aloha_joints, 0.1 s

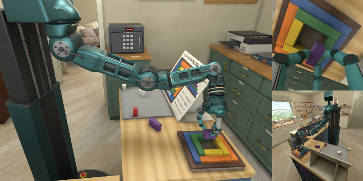R joints -8 62 44 -41 -98 -104, 671 5 90, 0 -1 -100, -23 97 -1, 30, tips 0 -25 153, 19 11 152, -20 11 152. Torso joints 639. Base. Camera 476 -660 589, -16 87 -46, 98 18 0
[-0.134, 1.078, 0.765, -0.717, -1.714, -1.821, 0.20, 0.000, -0.025, 0.153, 0.019, 0.011, 0.152, -0.020, 0.011, 0.152, 0.639, 0.000, 0.000, 0.000]

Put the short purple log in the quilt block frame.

[-0.141, 1.072, 0.767, -0.726, -1.705, -1.806, 0.10, 0.000, -0.020, 0.151, 0.017, 0.008, 0.151, -0.019, 0.008, 0.152, 0.639, 0.000, 0.000, 0.000]
